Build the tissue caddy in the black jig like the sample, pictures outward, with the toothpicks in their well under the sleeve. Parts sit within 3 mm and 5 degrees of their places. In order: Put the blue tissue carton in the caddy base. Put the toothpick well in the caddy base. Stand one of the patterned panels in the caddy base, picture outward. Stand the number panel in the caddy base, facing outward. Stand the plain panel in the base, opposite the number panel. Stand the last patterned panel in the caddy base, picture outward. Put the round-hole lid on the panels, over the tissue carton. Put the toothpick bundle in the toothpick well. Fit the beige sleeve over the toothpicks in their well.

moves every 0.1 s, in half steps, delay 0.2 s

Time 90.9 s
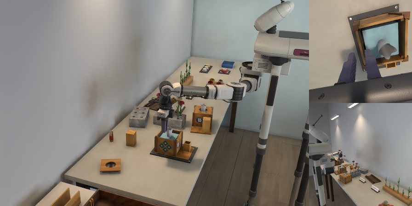C524 R517698611500600501537500593019e606650628

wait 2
B500501500
B500503500
B500505500
B500508500
B500511500
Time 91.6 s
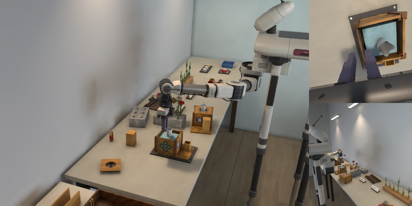C524 R517696611500600501537500593019e605648628

B500515500
B500518500
B499520500
B499523500
B499525500
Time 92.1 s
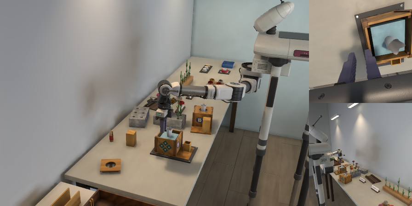C524 R515696605500600501537500593019e603648623

B500528501
B500530501
B500533500
B499535500
B499537500
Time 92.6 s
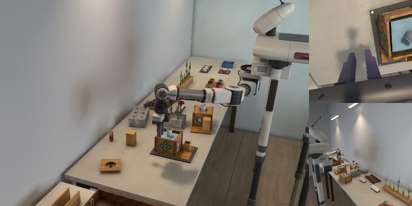C524 R511696593500600501536500593019e599648610

B499539501
B500541500
B500543500
B499544500
B499545501
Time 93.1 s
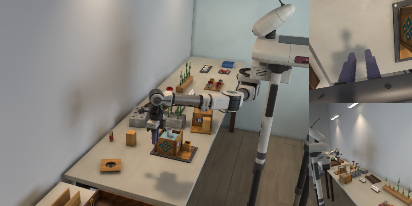C524 R504696575500600501536499593019e592648592

B499546501
B499547500
B499548500
B499549500
B500550501
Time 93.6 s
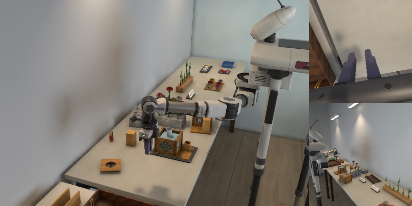C524 R497696553500600501536499593019e585648571

B500550500
B499550500
B499549500
B499549501
B499549501
